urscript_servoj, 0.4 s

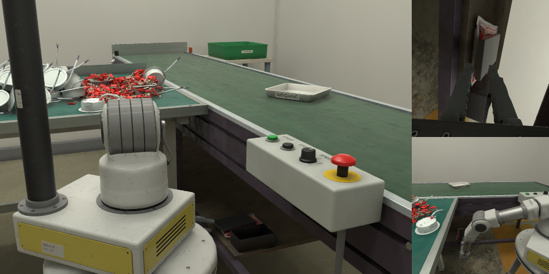R joints -35 103 -9 63 82 -58 77, 605 88 41, 74 -57 -35, 28 -22 94, 24. Torso joints 22. Camera -644 -438 769, 88 38 -29, 39 -92 0
servoj([-0.6175, 1.7918, -0.1555, 1.0997, 1.4361, -1.0125, 1.3356])
rq_move(177)
set_torso([0.022])

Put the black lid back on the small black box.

servoj([-0.5864, 1.9440, -0.1874, 0.8618, 1.4559, -1.0898, 1.2755])
rq_move(186)
